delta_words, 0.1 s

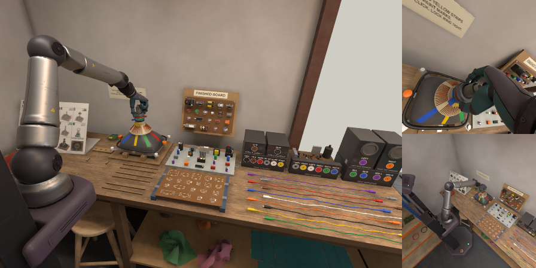R -334 459 1109, -1 100 -2, 51 2 86, 53, tips 15 12 125, 24 80 125, 7 80 125, -10 40 66, -21 40 59. Base. Camera 708, 1 46 89, 100 -3 0

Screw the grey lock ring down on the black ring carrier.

R up 4 away 2 tipaway 1 ccw 29 close 1t500500500i500500500m500500500r500500500l500499501 B500500500
